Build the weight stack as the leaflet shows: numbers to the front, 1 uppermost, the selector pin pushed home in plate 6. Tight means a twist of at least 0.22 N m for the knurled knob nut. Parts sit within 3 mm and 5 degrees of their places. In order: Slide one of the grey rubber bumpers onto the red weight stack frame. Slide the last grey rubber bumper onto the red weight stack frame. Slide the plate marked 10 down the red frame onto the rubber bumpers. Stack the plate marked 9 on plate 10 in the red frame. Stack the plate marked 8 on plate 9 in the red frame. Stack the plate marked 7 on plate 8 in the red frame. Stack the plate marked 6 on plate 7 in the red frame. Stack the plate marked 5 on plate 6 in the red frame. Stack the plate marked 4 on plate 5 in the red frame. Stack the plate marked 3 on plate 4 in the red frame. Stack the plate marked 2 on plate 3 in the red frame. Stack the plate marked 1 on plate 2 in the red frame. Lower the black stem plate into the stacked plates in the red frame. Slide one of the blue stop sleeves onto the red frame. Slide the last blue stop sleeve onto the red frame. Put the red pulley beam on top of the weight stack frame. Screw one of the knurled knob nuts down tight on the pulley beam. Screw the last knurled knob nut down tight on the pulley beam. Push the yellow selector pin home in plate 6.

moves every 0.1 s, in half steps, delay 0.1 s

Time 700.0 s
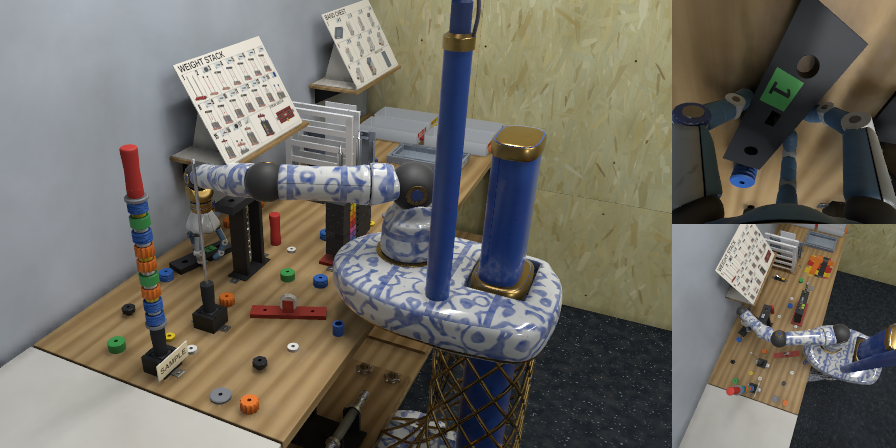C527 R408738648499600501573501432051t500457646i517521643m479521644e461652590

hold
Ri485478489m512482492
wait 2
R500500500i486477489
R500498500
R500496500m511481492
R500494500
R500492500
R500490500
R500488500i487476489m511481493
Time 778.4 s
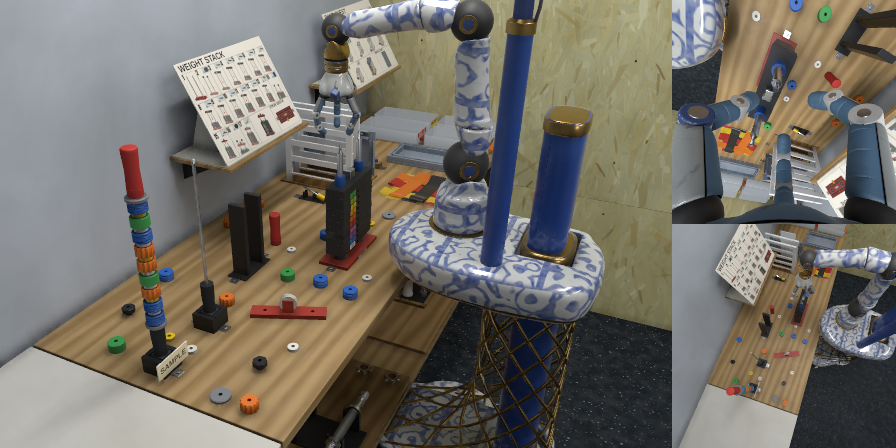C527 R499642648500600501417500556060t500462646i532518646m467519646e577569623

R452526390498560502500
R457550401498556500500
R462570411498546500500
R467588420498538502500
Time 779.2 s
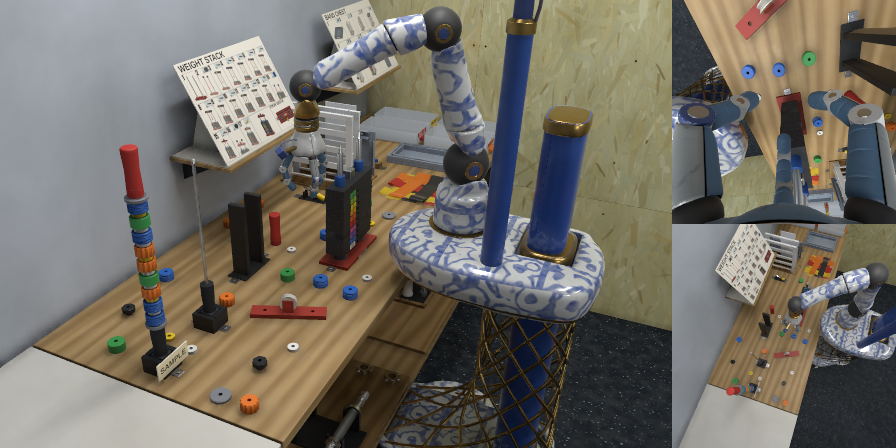C527 R483670611501600501466500594060t500462646i532518646m467519646e559572617

R474608431498528502500
R471608432500528502500
R473608433500528502500
R473608437498526502500
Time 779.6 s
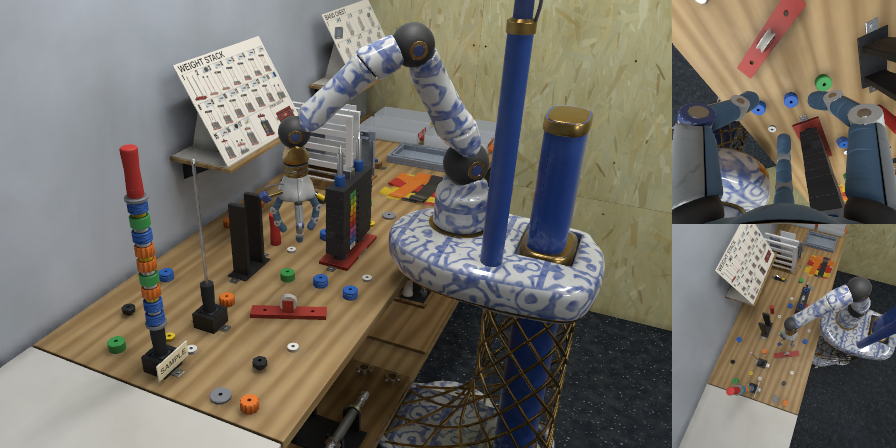C527 R477692597501600501487499599060t500462646i532518646m467519646e543579608

R476604441498524502500
R481598454500518502500
R487586468500512502500
R494562485498508502500
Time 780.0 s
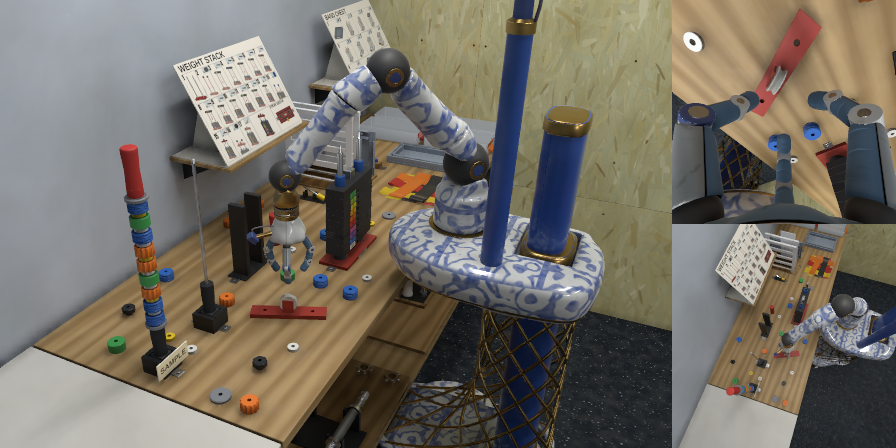C527 R473713585501600501502499600060t500462646i532518646m467519646e529590598

R498542496
R500520500500500502500
hold
R500500502
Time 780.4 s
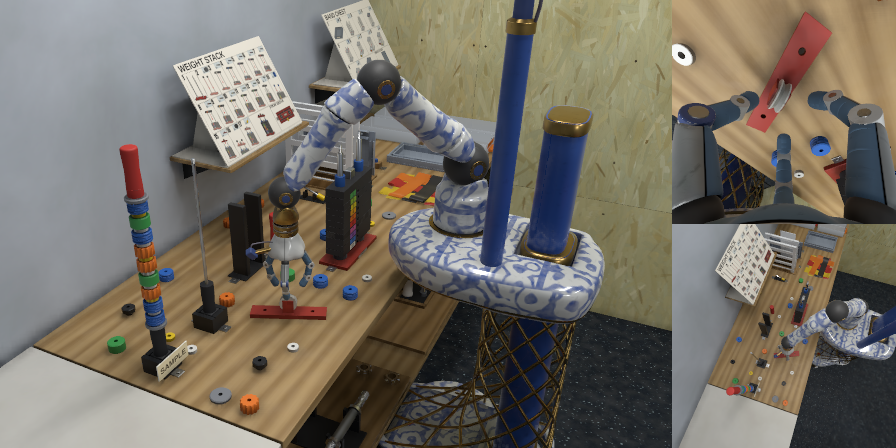C527 R472721584501600500504500600060t500462646i532518646m467519646e525596595

hold
hold
hold
R500506500t500504500i497499500m503498500
R500516500t500505499i493496498m508496498
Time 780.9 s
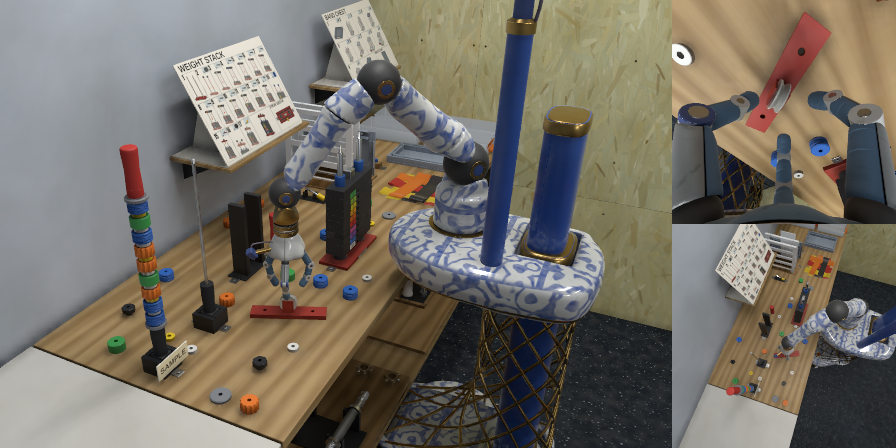C527 R472721584500600500504500600060t500462646i532518646m467519646e525596595

R500526500t500501500i499499500m501499500
R502532502t500502500i497498500m503498500
R502534502t500510498i488493497m512493497
R500534500t500501500i498499500m502499500
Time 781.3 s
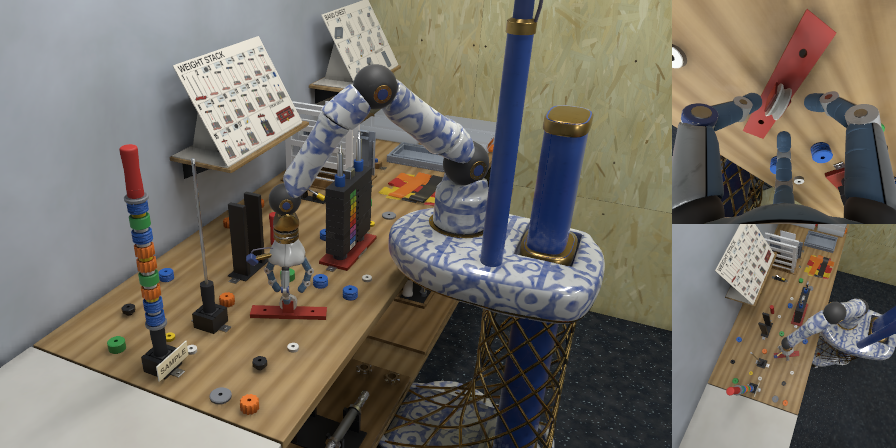C527 R472725584500600500504500600052t500465646i529516646m471517646e522599595

R500528500t500498501i504502501m496502501
R500518500
R500508500t500498501
hold
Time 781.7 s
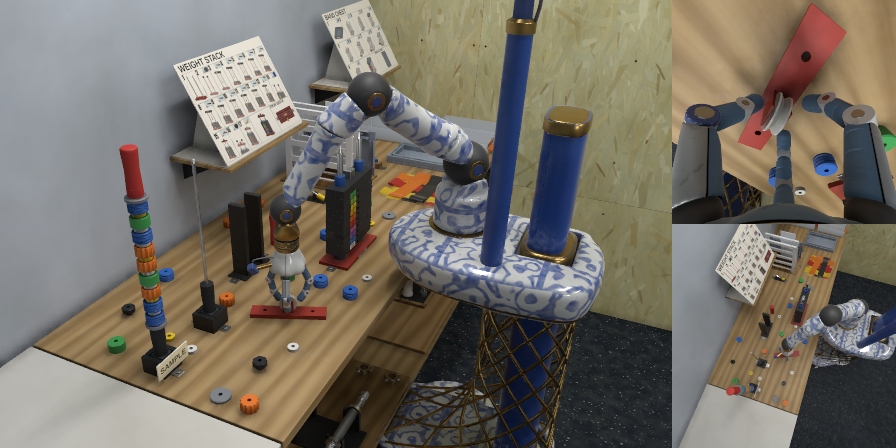C527 R473732585500600500504500600049t500467646i528516646m472516646e519602594

hold
hold
Rt500506500i496498500m505498500
Rt500511500i491495500m510495500
Rt500512500i490495500m510494500
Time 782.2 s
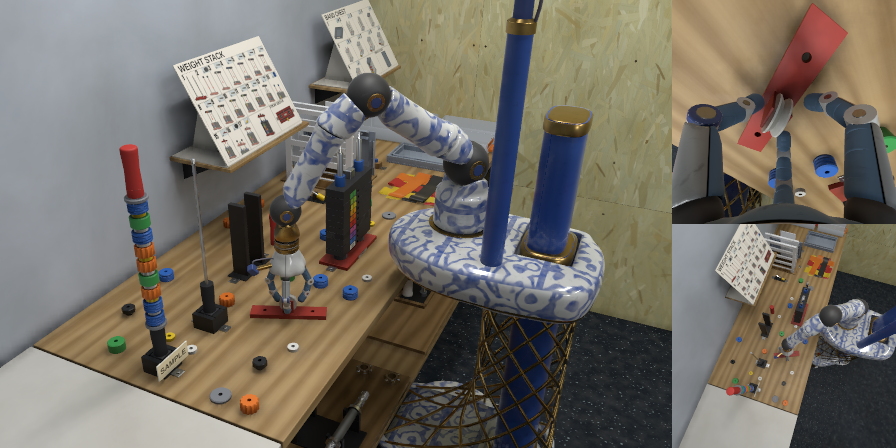C527 R472732584500600500504500600050t500468647i529516646m471516646e519602594

Rt500512500i490494500m510494500
Rt500499499i490494500m510494500
Rt500506497i495497497m505497497
Rt500515493i487492491m514492491
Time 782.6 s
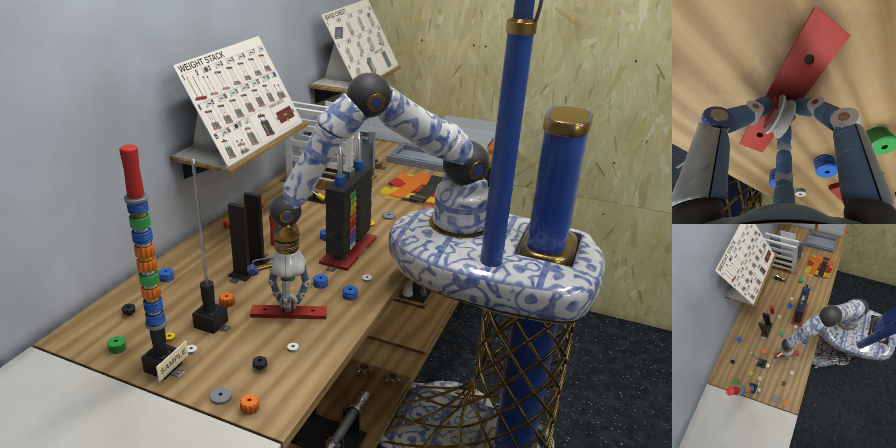C527 R472732584500600500504500600027t500475647i517510647m483510647e519602594

Rt500525488i479488484m521487484
Rt500525487i480486485m520485485
Rt500526486i485484489m515484488
Rt500526486i491484492m510483490
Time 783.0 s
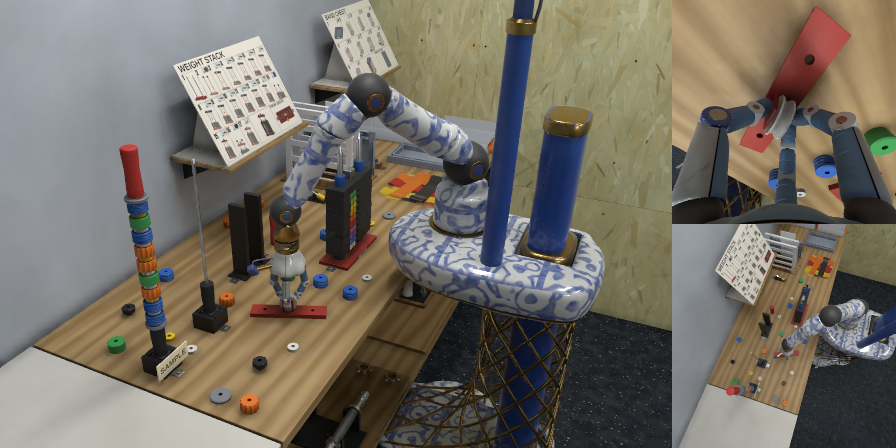C527 R472732584500600500504500600015t500478646i507510641m493510642e519603594

Rt500525488i492483493m510483491
Rt500525487m509482490
Ri493482492
hold
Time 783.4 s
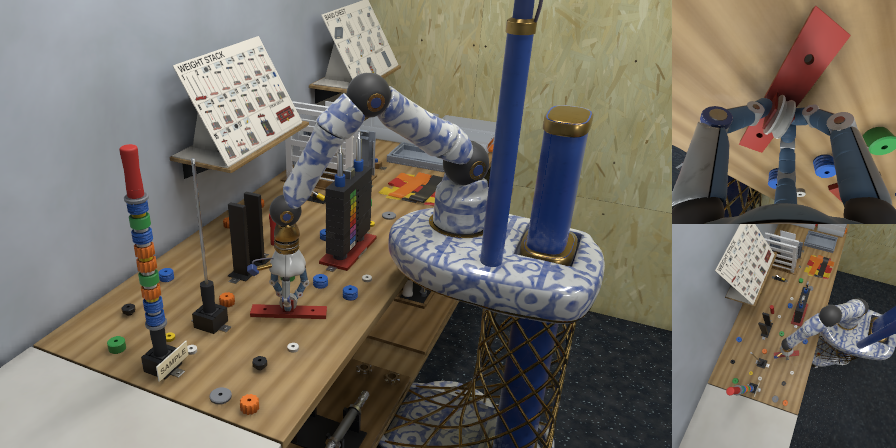C527 R472732585500600500504500600015t500478646i507510642m493510642e519603594

Ri494482492m508481491
hold
Rt500526486i495481492m507481491
hold
Ri496481493m506481491
hold
Ri497481493m505480492
Ri498480493m504480492
hold
Rt500527485i499480493m503480492
hold
hold
Rt500528485i500481494
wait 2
R500492500
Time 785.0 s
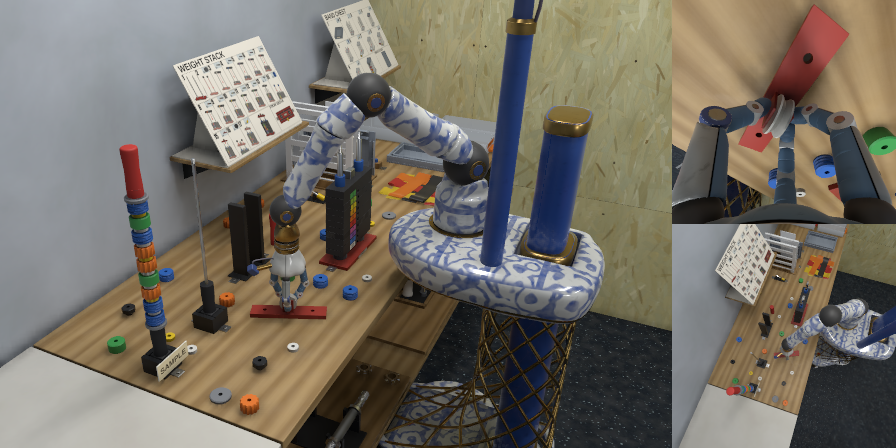C527 R472732585500600500504500600015t500477647i507509642m492509642e519603594

R500484500
R500468502500498500500
R501450506500494500500t500526487i485487488m516487487
R500426516500486500500
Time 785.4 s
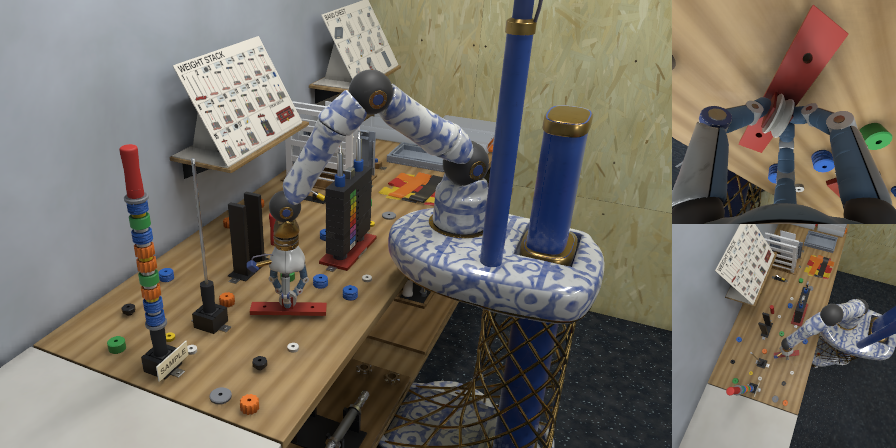C527 R472728585500600500503500600015t500477647i508508642m492508642e520601594

R499410528500476500500
R497398542500464500500
R496392554500452500500
R495388566500442500500
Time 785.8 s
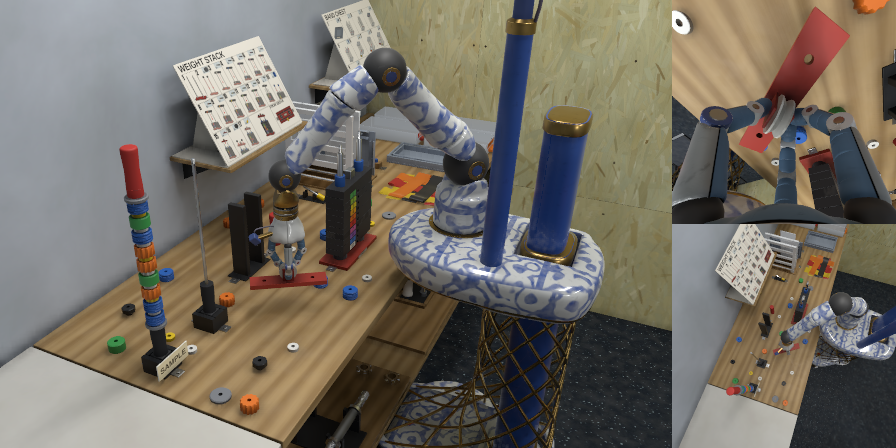C527 R472710591500600500482500598014t500477647i506510642m494509642e528591601

R496386572500436500500i487485488m513485488
R496386576502434500500
R496386576502436500500
R499388576500440498500
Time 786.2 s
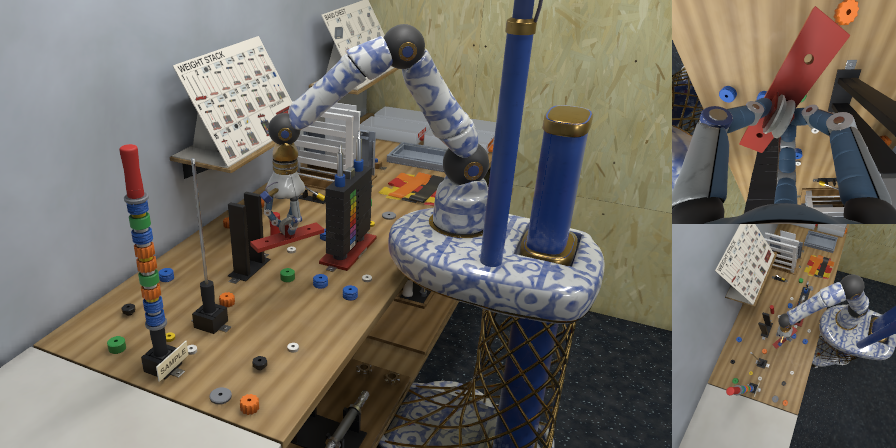C527 R471687606499600500440499580014t500477647i506509642m494509642e539581613

R503390579500448498500
R511394582500458498500
R516398586502468500500
R524402589502478500500i488484488m512484488
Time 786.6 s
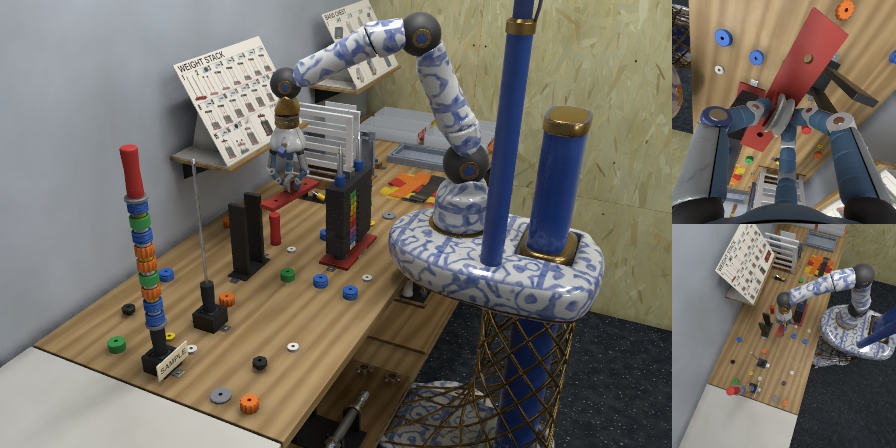C527 R472665623500600500416500554014t500477647i506509641m495509642e548575620

R532408592500484498500i487486488m514486488
R542418591500490498500
R552428590500492500500
R569440588
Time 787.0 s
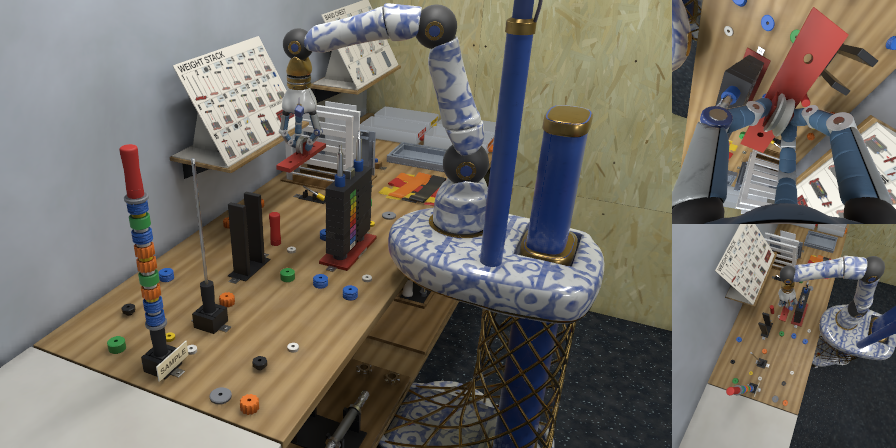C527 R478649639500600500411500545014t500478647i506510641m495510642e558572624

R577450583502498498500
R578466575502498498500
R573480565
R559492549
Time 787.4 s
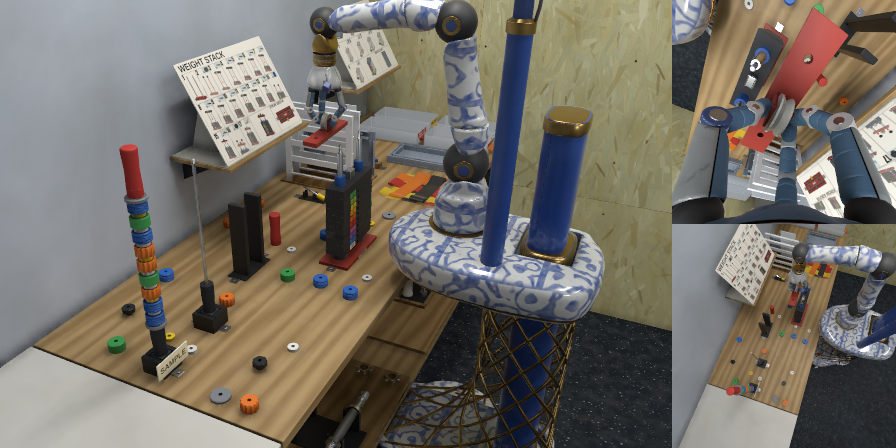C527 R495639658499600500410499543014t500478647i506510641m495510642e569570625

R540496535
R522502519
R509506507
hold
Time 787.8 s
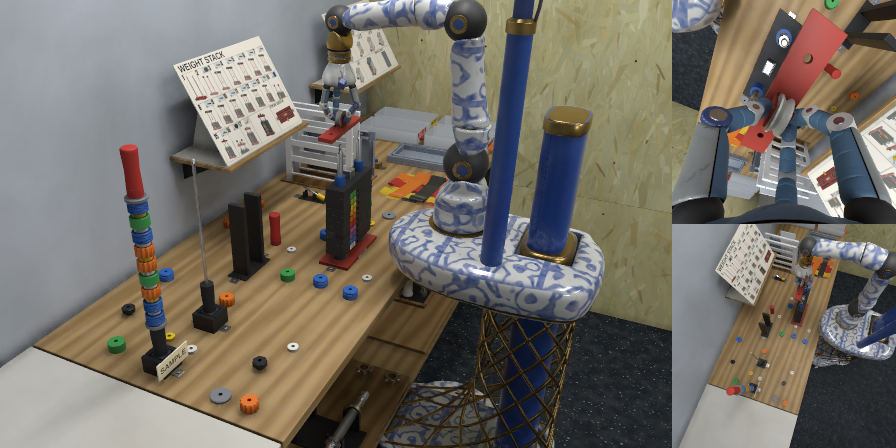C527 R503640665500600500410500543014t500478647i506510641m495510642e574569625

hold
hold
hold
R504496498498500498500
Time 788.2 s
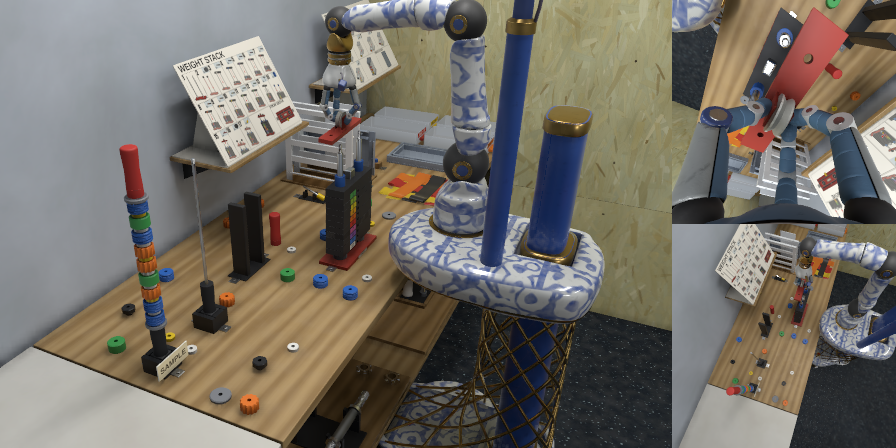C527 R503640665500600500410500543014t500478647i506510641m495510642e574569625

R510498497
R515500496496502496500
R521500492494502495500
R521500492495502493500
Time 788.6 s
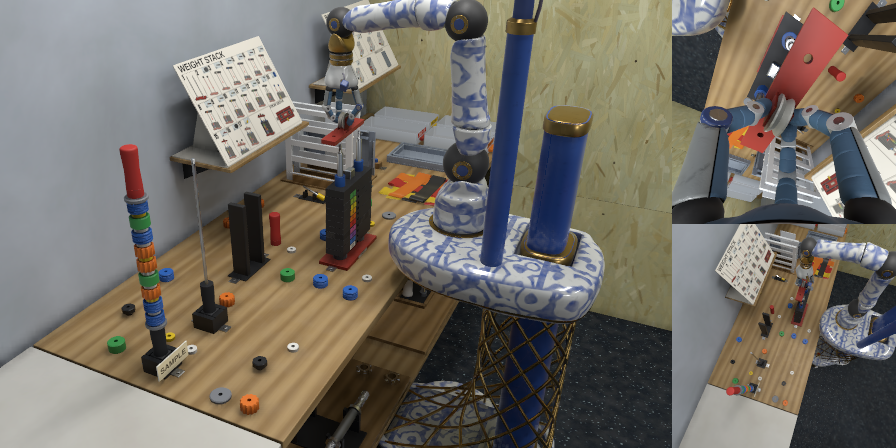C527 R504641664501600499410502543014t500478647i506510641m495510642e575569625

R519500492495500493500
R513500495
R506502497
R504502498
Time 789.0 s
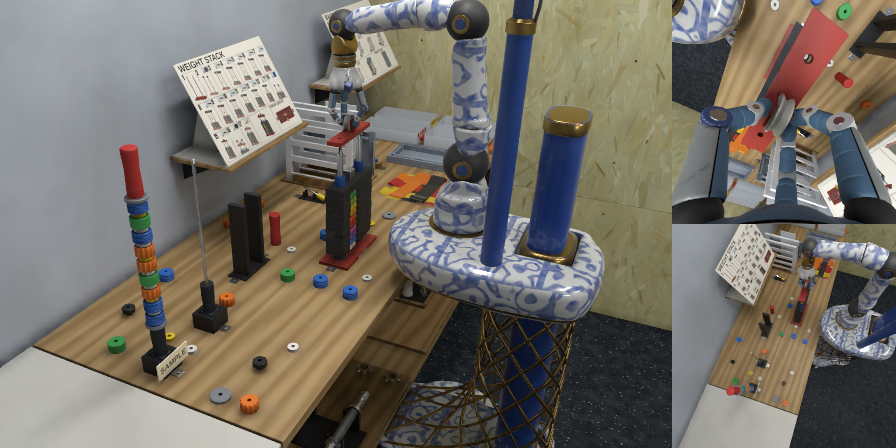C527 R508642662505600495410506543014t500478647i506510641m495510642e575569624

R502504500
R500504500
R500504500
R500502500
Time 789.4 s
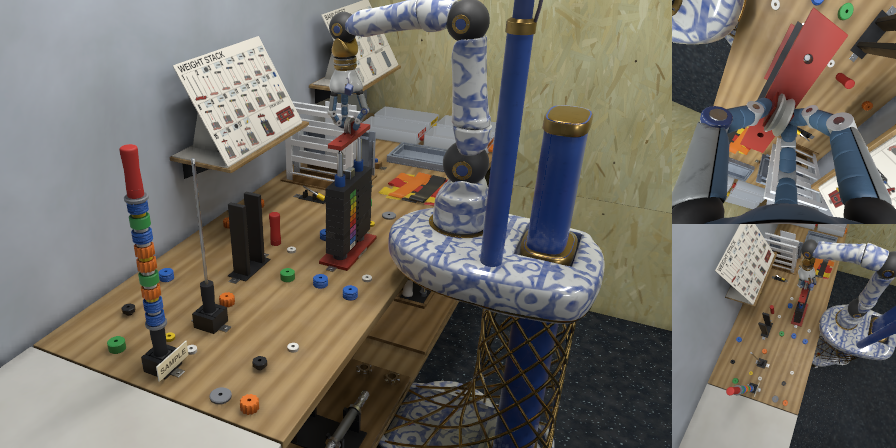C527 R508644662505600495410507543014t500478647i506510641m495510642e576569624

R502500500
hold
R500496500
hold
hold
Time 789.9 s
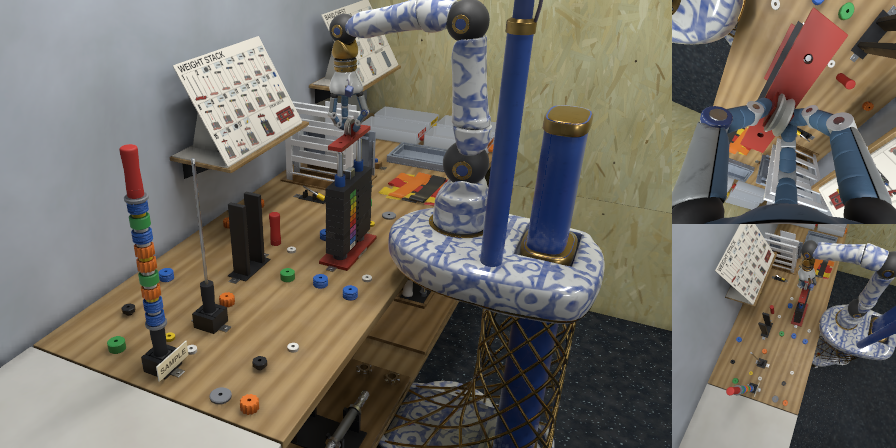C527 R509645662505600495410507543014t500478647i506510641m495510642e575569624

R502498500
R502500500
R500504500
R500508500
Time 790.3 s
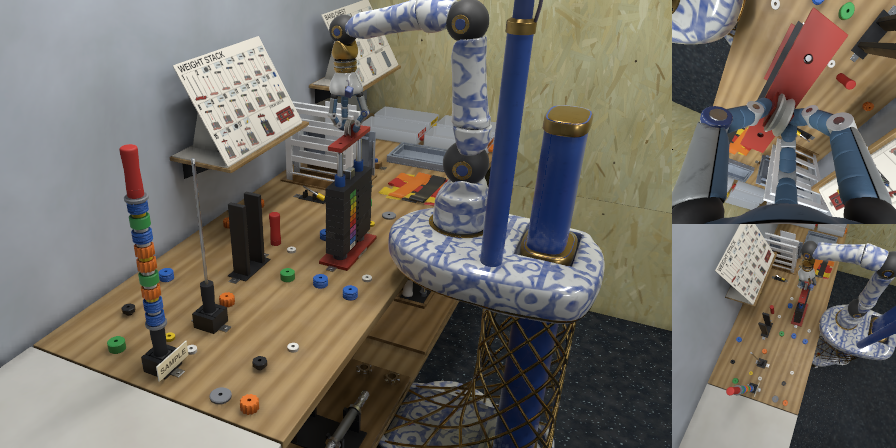C527 R509645662505600495410507543014t500478647i506510641m495510642e575569624

R500508500
R500508500
R500506500
R500502500
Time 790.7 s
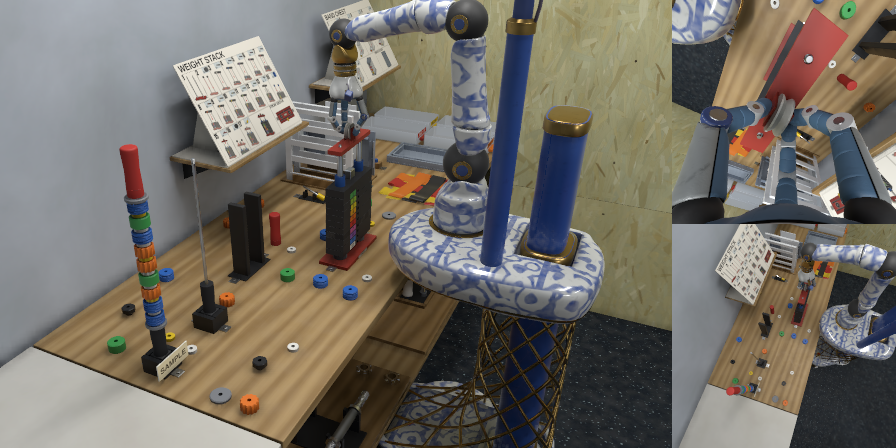C527 R508648662505600495410507543014t500478647i506510641m495510642e575569625

hold
hold
R502500498t500519491i489490492m511490491
Rt500507498i496496498m504496498
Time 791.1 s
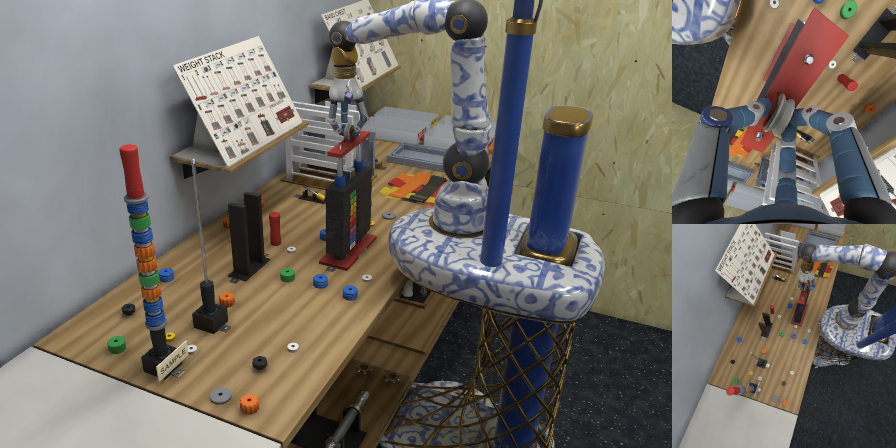C527 R508649662505600495410507544014t500478647i506510641m495510642e575569625

R500500500t500499500i501500500m499500500
Rt500499500i501500500m499500500
Rt500499500i502501500m499501500
Rt500499499i502501500m498501500
Rt500495499i507503501m493503501
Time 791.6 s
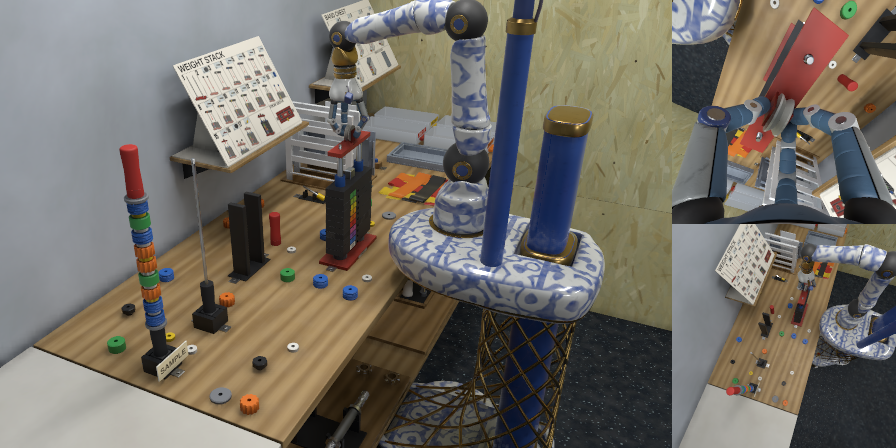C527 R509649662505600495410507543019t500475647i508511642m493511642e575569625

Rt500493499i513503503m487504503
Rt500496500i513503503m487503503
Rt500501500i510502503m490501503
Ri506501502m494500502
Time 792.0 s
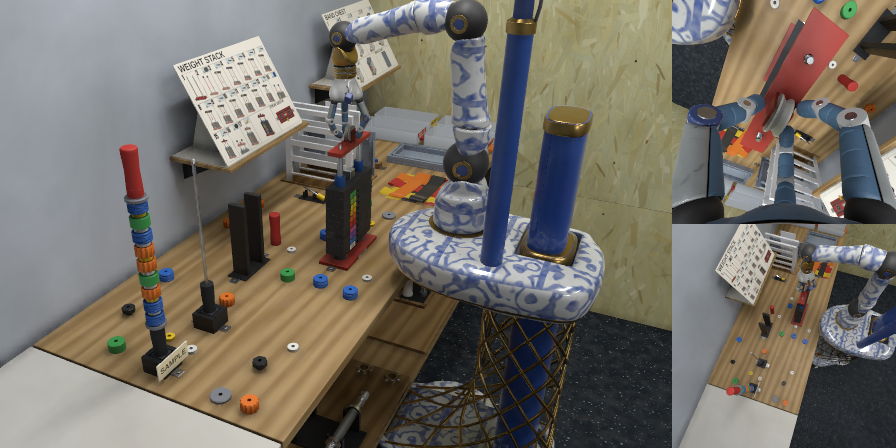C527 R509649662505600495410507543037t500469646i520514645m480514645e574569625

Rm496500501
hold
hold
R500490500t500494500i506503500m494503500
R500478498t500492500i508504500m493504500
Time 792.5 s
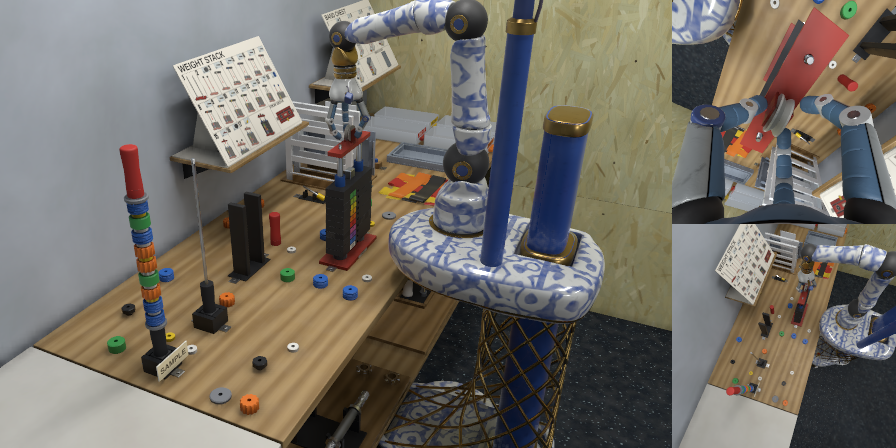C527 R509649662505600495410507543041t500471646i524515646m475514646e574569625

R499462494500498500500
R491450487500494500500
R479450470500488502500m498501500
R465460450500482504500
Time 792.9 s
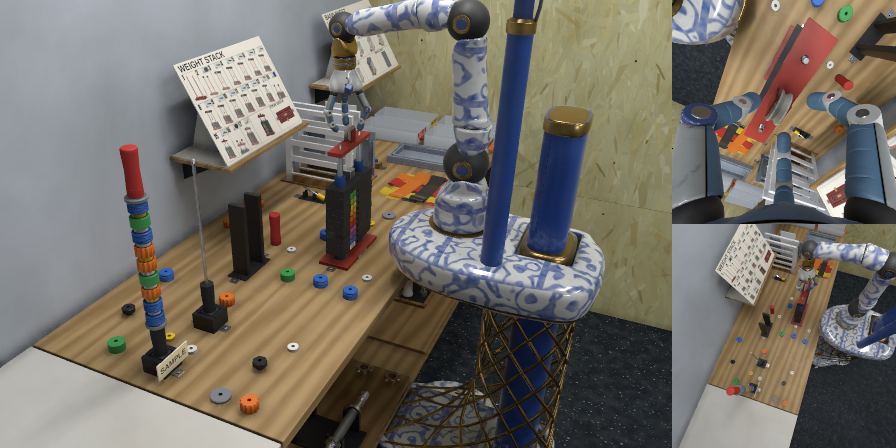C527 R508642661505600495409506542057t500464646i531518646m469518647e576569624

R450486428502476504500
R437514412502472502500
R432540404502472502500
R432552402502474504500
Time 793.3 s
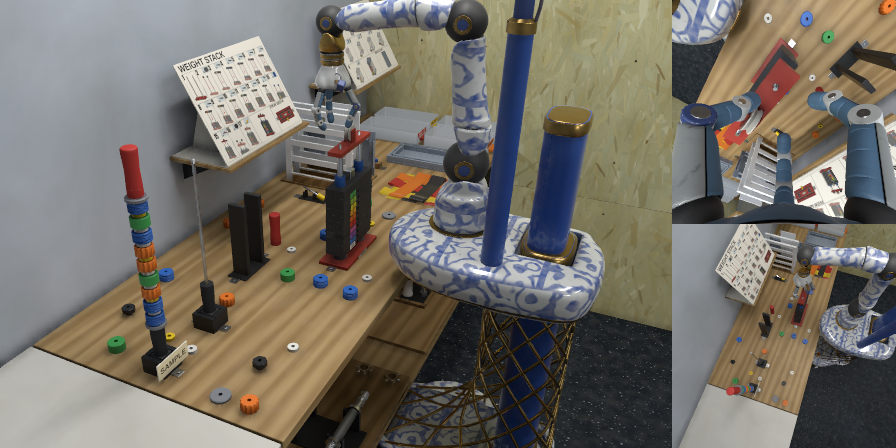C527 R498638647504600497404504526058t500463646i532519646m468518647e573569623

R433558400500476504500
R433558400500476504500
R432560402500476504500
R439560401502478504500
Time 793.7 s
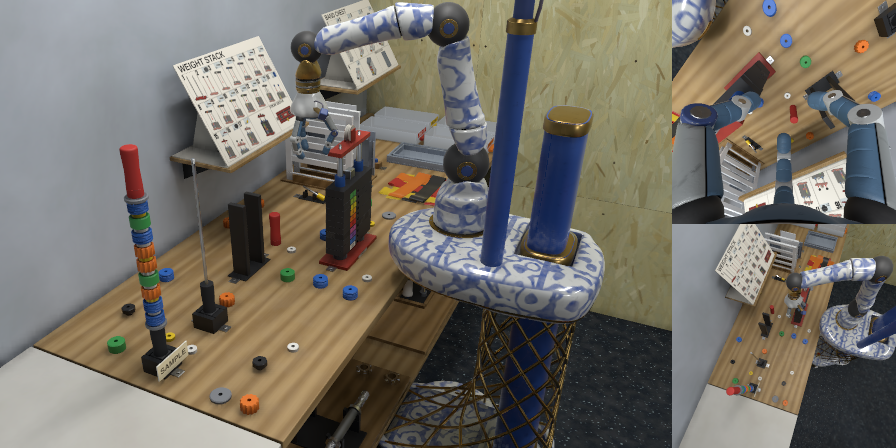C527 R483650626503600499400503508058t500463646i532519646m468519647e562571622

R447564397502482504500
R457568397500488504500
R469572396
R478574395498498502500
